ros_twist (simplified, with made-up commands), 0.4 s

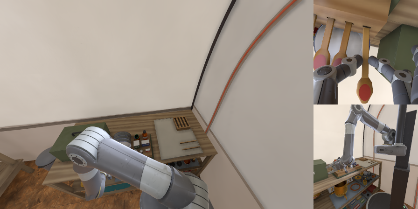R 490 380 129, 88 -12 -45, 6 99 -16, 8, tips 0 -18 175, 30 99 175, 0 14 177, -30 94 176. Base. Camera 22 134 960, 74 -21 -64, -27 -96 0

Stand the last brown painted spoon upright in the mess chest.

twist: {linear: {x: 0.000, y: -0.007, z: -0.023}, angular: {x: 0.09, y: -0.01, z: 0.01}}
gripper: {position: 0.000}
thumb: {thumb_x: 0.000, thumb_y: 0.000, thumb_z: 0.000}
index: {index_x: 0.000, index_y: 0.000, index_z: 0.000}
middle: {middle_x: 0.000, middle_y: 0.000, middle_z: 0.000}
ring: {ring_x: 0.000, ring_y: 0.000, ring_z: 0.000}
cmd_vel: {linear: {x: 0.000, y: 0.000}, angular: {z: 0.000}}
